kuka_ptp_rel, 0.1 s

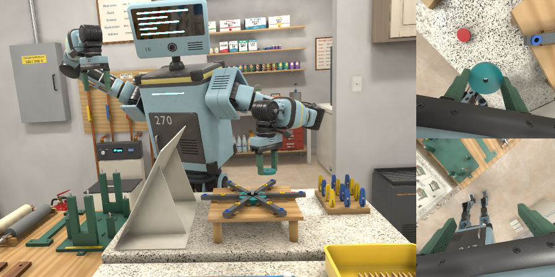R joints 143 43 -90 109 -51 106 -109, 325 -191 1318, 0 0 -100, 0 -100 0, 110. L joints -40 61 55 135 77 -103 86, 210 477 1001, 0 1 -100, 90 -43 -1, 55. Torso joints 505. Base. Camera 1293 885 1336, -85 -50 -18, -50 86 -6

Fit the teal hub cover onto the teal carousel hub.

R: PTP_REL {A1 0.05, A2 0.04, A3 0.03, A4 0.07, A5 0.04, A6 0.01, A7 0.04}
L: PTP_REL {A1 1.82, A2 4.56, A3 -2.10, A4 -3.87, A5 1.71, A6 1.92, A7 0.44}
L: GRIP(45.2)
